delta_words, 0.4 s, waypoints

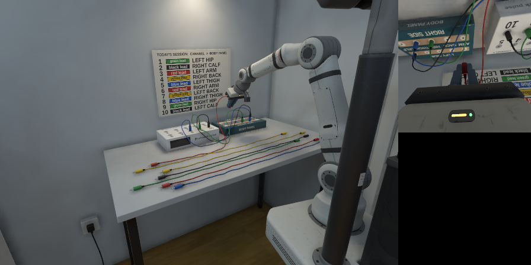R 167 243 1177, -29 76 59, -90 0 -44, 13. Base. Camera 427, -1 32 95, 100 4 0

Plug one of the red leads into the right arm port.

R down 3 away 6 tipaway 0 close 13 B500500500
